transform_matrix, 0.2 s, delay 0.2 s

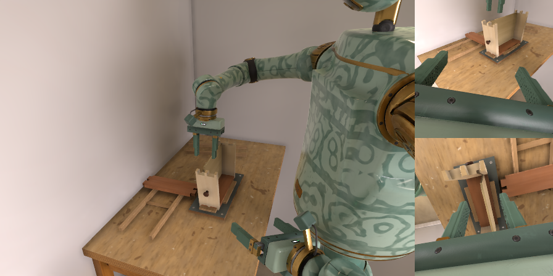R 404 -193 1057, 3 10 -99, 97 -26 0, 50. L 254 120 1043, 54 -82 -18, -83 -49 -26, 110. Base. Camera 315 593 1477, 9 -90 -42, -100 -9 -2
right matrix: 0.258 0.966 0.031 0.404 0.961 -0.260 0.099 -0.193 0.103 0.004 -0.995 1.057; gripper: 0.050
left matrix: -0.130 -0.833 0.538 0.254 -0.291 -0.486 -0.824 0.120 0.948 -0.263 -0.179 1.043; gripper: 0.110
base: 0.000 0.000 0.000

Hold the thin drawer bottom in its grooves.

right matrix: 0.258 0.966 0.028 0.404 0.961 -0.259 0.096 -0.193 0.100 0.002 -0.995 1.086
